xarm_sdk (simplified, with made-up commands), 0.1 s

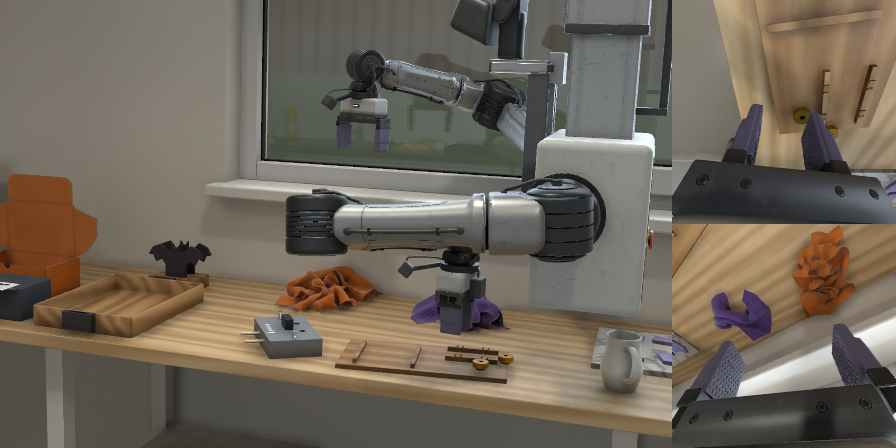R 528 -346 389, 1 0 -100, 93 -36 1, 94. L 231 -6 100, 0 0 -100, -17 -99 0, 44. Base. Camera -89 1671 577, 31 -93 -17, -95 -32 3
right.set_servo_cartesian([528.1, -346.4, 388.8, 179.7, -0.4, 68.7])
right.set_gripper_position(850)
left.set_servo_cartesian([230.8, -5.6, 99.9, -179.9, 0.0, -9.7])
left.set_gripper_position(396)
base.move(0.0, 0.0, 0.0)

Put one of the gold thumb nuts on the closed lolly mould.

right.set_servo_cartesian([527.9, -346.6, 388.8, 179.7, -0.4, 68.7])
left.set_servo_cartesian([214.4, -17.2, 92.9, -179.9, 0.0, -34.2])
base.move(0.1, 0.0, 0.0)
